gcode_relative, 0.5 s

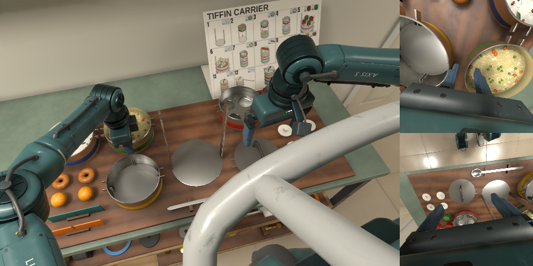R 385 -160 253, 0 0 -100, 0 100 0, 110. L 591 167 76, 0 -1 -100, 99 -12 0, 36. Base. Camera 129 99 748, 52 -18 -83, -35 -94 -2

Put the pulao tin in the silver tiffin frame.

T2 G91 G1 X0.1 Y-0.3 Z-8.1 A0.2 B-0.1 C0.0 S0.3
